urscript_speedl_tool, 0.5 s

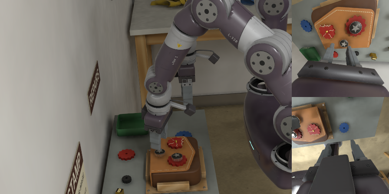R 67 696 1355, -1 100 1, 0 -1 100, 64. L -28 749 1202, -6 97 23, -40 19 -90, 39. Base. Camera 857, -4 45 89, 100 9 0

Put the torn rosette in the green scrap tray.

speedl(in_tool([0.000, 0.000, 0.000, 0.00, 0.00, 0.00]), a=5) # right
rq_move(81) # right
speedl(in_tool([0.002, 0.005, 0.000, -0.40, 0.18, -0.66]), a=5) # left
rq_move(149) # left
set_base([0.000, 0.000, 0.000])
